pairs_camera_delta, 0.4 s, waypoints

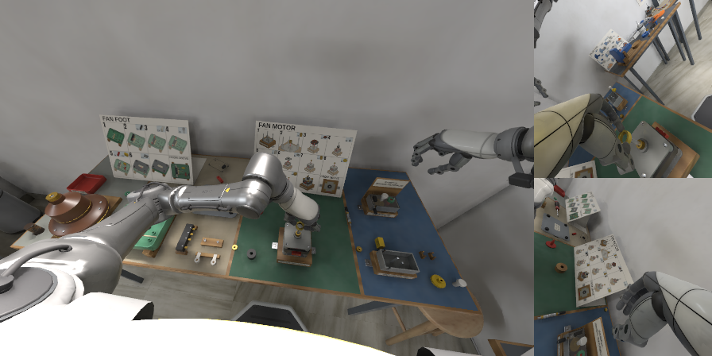R 446 -35 500, 11 44 89, -59 -69 42, 24, tips 15 30 134, 25 70 135, 7 71 135, -11 44 71. L 100 144 539, 7 55 83, -93 -27 26, 10, tips 17 -32 122, 18 -70 124, 7 -48 72, -11 -45 64. Base. Head 7 49. Camera 682, 0 -66 -75

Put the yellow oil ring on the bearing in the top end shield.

R: position x=+0 y=+0 z=+0 grip=+1 thumb thumb_x=+0 thumb_y=+0 thumb_z=+0 index index_x=+0 index_y=+0 index_z=+0 middle middle_x=+0 middle_y=+0 middle_z=-1 ring ring_x=+0 ring_y=+0 ring_z=+0 | L: position x=+0 y=+5 z=+6 grip=-10 thumb thumb_x=+0 thumb_y=-4 thumb_z=-1 index index_x=+1 index_y=+4 index_z=-1 middle middle_x=+0 middle_y=+0 middle_z=+0 ring ring_x=+0 ring_y=+0 ring_z=+0 | base forward=+0 left=+0 turn_left=+0.0
